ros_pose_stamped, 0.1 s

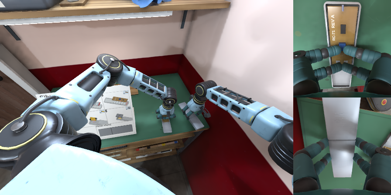R 545 -11 62, 0 0 -100, -79 61 0, 42, tips 18 -29 131, 19 29 131, -19 29 131, -19 -29 131. L 482 121 3, 4 0 -100, 58 -81 3, 2, tips 19 9 109, 19 -9 108, -19 -6 108, -19 6 108. Base. Head 31 50. Camera 120 41 630, 54 33 -77, 52 -85 0
right_pose: {position: {x: 0.5447, y: -0.0106, z: 0.0616}, orientation: {x: 0.440, y: -0.898, z: 0.001, w: 0.000}}
right_gripper: {position: 0.0420}
right_thumb: {thumb_x: 0.0185, thumb_y: -0.0292, thumb_z: 0.1306}
right_index: {index_x: 0.0186, index_y: 0.0290, index_z: 0.1307}
right_middle: {middle_x: -0.0186, middle_y: 0.0290, middle_z: 0.1306}
right_ring: {ring_x: -0.0186, ring_y: -0.0290, ring_z: 0.1307}
left_pose: {position: {x: 0.4817, y: 0.1210, z: 0.0028}, orientation: {x: 0.952, y: 0.305, z: 0.021, w: 0.007}}
left_gripper: {position: 0.0023}
left_thumb: {thumb_x: 0.0187, thumb_y: 0.0093, thumb_z: 0.1088}
left_index: {index_x: 0.0186, index_y: -0.0092, index_z: 0.1084}
left_middle: {middle_x: -0.0186, middle_y: -0.0064, middle_z: 0.1077}
left_ring: {ring_x: -0.0186, ring_y: 0.0061, ring_z: 0.1076}
base: {forward: 0.0000, left: 0.0000, turn_left: 0.000}
head: {pan: 0.548, tilt: 0.881}

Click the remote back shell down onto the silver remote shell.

right_pose: {position: {x: 0.5447, y: -0.0107, z: 0.0619}, orientation: {x: 0.440, y: -0.898, z: 0.002, w: 0.001}}
right_gripper: {position: 0.0269}
right_thumb: {thumb_x: 0.0185, thumb_y: -0.0021, thumb_z: 0.1222}
right_index: {index_x: 0.0176, index_y: -0.0140, index_z: 0.1096}
right_middle: {middle_x: -0.0196, middle_y: -0.0150, middle_z: 0.1058}
right_ring: {ring_x: -0.0196, ring_y: 0.0150, ring_z: 0.1059}
left_pose: {position: {x: 0.4823, y: 0.1222, z: 0.0096}, orientation: {x: 0.952, y: 0.305, z: 0.020, w: 0.007}}
left_gripper: {position: 0.0007}
left_thumb: {thumb_x: 0.0187, thumb_y: 0.0093, thumb_z: 0.1082}
left_index: {index_x: 0.0186, index_y: -0.0092, index_z: 0.1079}
left_middle: {middle_x: -0.0186, middle_y: -0.0064, middle_z: 0.1072}
left_ring: {ring_x: -0.0186, ring_y: 0.0061, ring_z: 0.1071}
base: {forward: 0.0002, left: -0.0001, turn_left: 0.000}
